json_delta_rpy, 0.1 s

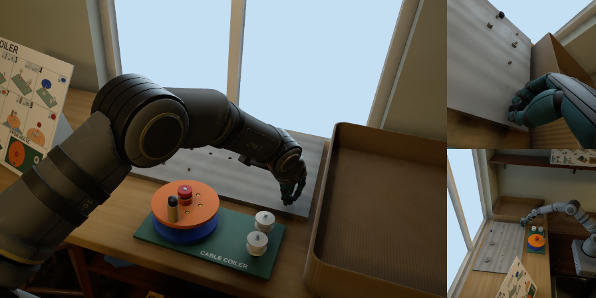R 601 -257 42, 0 1 -100, 94 -35 -1, 11, tips 13 28 105, 20 51 105, 5 53 106. Base. Camera -70 -318 613, 78 26 -56, 34 -94 4

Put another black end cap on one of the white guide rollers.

{"arm": {"position": {"x": -15.9, "y": 4.6, "z": 10.3}, "rotation": {"roll": -0.1, "pitch": -0.1, "yaw": -1.1}, "grip": 0.00}}
